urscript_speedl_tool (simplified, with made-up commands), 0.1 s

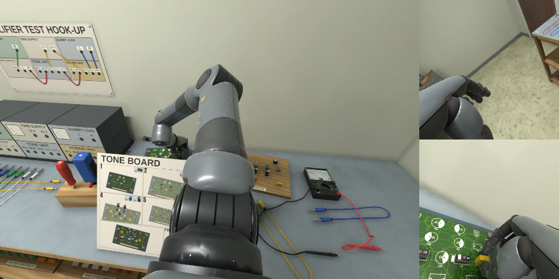R -149 574 685, 3 100 7, 39 -7 92, 1, tips 16 36 123, 25 61 124, 6 45 63, -14 43 56. L -531 224 -267, 0 100 0, 99 0 -12, 96, tips 17 13 122, 29 -106 123, 6 -107 125, -18 -107 121. Base. Head -83 35. Camera 608, 0 58 81, 100 0 0

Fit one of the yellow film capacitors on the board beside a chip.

right: speedl(in_tool([0.000, 0.000, 0.000, 0.00, 0.00, 0.00]), a=5)
right: rq_move(235)
right: set_thumb([0.001, -0.010, 0.003])
right: set_index([0.000, 0.000, 0.000])
right: set_middle([0.000, 0.000, 0.000])
right: set_ring([0.000, 0.000, 0.000])
left: speedl(in_tool([0.000, 0.000, 0.000, 0.00, 0.00, 0.00]), a=5)
left: rq_move(0)
left: set_thumb([0.000, 0.000, 0.000])
left: set_index([0.000, 0.000, 0.000])
left: set_middle([0.000, 0.000, 0.000])
left: set_ring([0.000, 0.000, 0.000])
set_base([0.000, 0.000, 0.00])
set_head([0.00, 0.00])
